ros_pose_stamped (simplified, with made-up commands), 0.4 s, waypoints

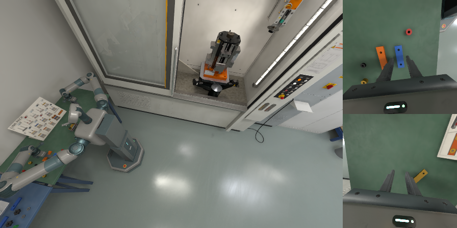R 581 -318 77, 0 0 -100, 100 0 0, 39. L 509 322 46, 0 0 -100, -100 1 0, 44. Base. Camera -731 395 1460, 5 -52 -85, -98 -18 5
right_pose: {position: {x: 0.5808, y: -0.3178, z: 0.0772}, orientation: {x: 0.708, y: 0.706, z: 0.002, w: 0.001}}
right_gripper: {position: 0.0386}
left_pose: {position: {x: 0.5088, y: 0.3223, z: 0.0463}, orientation: {x: -0.702, y: 0.712, z: 0.001, w: 0.002}}
left_gripper: {position: 0.0445}
base: {forward: 0.0000, left: 0.0000, turn_left: 0.000}

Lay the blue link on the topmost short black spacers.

right_pose: {position: {x: 0.5809, y: -0.3168, z: 0.0772}, orientation: {x: 0.708, y: 0.706, z: 0.001, w: 0.002}}
left_pose: {position: {x: 0.5088, y: 0.3226, z: 0.0129}, orientation: {x: -0.702, y: 0.712, z: 0.000, w: 0.001}}
